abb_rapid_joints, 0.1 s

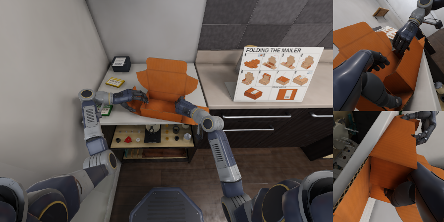R joints 37 11 -46 102 40 -42 -103, 570 -98 43, 90 -10 -43, 14 99 7, 0, tips 15 46 121, 22 58 126, 2 55 127, -11 40 117, -28 50 109. L joints 11 38 11 66 70 -101 -81, 547 134 62, 16 -59 -79, -16 77 -61, 80, tips 15 1 124, 21 -94 125, 4 -95 125, -13 -95 122, -28 -96 107. Torso joints 468. Base. Camera 103 0 554, 63 -1 -77, -2 -100 0
T_ROB_R: MoveAbsJ [37.2,10.5,-45.7,101.5,40.3,-42.2,-102.7], vmax, fine, tool0;
T_ROB_R: g_MoveTo 0.0;
T_ROB_R: Set_thumb [14.8,46.4,120.6];
T_ROB_R: Set_index [21.8,57.7,126.1];
T_ROB_R: Set_middle [2.1,55.3,126.9];
T_ROB_R: Set_ring [-11.1,40.5,117.0];
T_ROB_R: Set_little [-27.7,50.1,109.3];
T_ROB_L: MoveAbsJ [11.5,37.7,10.6,65.9,70.1,-101.0,-81.0], vmax, fine, tool0;
T_ROB_L: g_MoveTo 79.9;
T_ROB_L: Set_thumb [14.6,0.6,124.1];
T_ROB_L: Set_index [21.2,-94.1,125.1];
T_ROB_L: Set_middle [4.1,-94.5,125.3];
T_ROB_L: Set_ring [-12.8,-94.9,121.6];
T_ROB_L: Set_little [-27.9,-95.7,106.8];
Set_torso [468.1];
Set_base [0.0,0.0,0.0];

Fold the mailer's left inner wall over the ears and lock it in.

T_ROB_R: MoveAbsJ [37.3,10.6,-46.1,98.3,41.9,-39.8,-106.4], vmax, fine, tool0;
T_ROB_R: Set_thumb [19.9,73.8,104.5];
T_ROB_R: Set_index [19.2,33.1,114.6];
T_ROB_R: Set_middle [4.5,41.9,119.7];
T_ROB_R: Set_ring [-13.0,47.8,121.2];
T_ROB_R: Set_little [-27.5,50.8,109.3];
T_ROB_L: MoveAbsJ [11.5,38.1,10.5,64.8,69.9,-100.8,-81.4], vmax, fine, tool0;
T_ROB_L: g_MoveTo 80.5;
T_ROB_L: Set_thumb [14.8,0.8,123.7];
T_ROB_L: Set_index [21.6,-94.9,124.9];
T_ROB_L: Set_middle [4.1,-94.7,125.1];
T_ROB_L: Set_ring [-12.7,-95.1,121.6];
T_ROB_L: Set_little [-27.4,-96.1,106.6];
Set_torso [467.0];
Set_base [0.0,0.1,0.0];
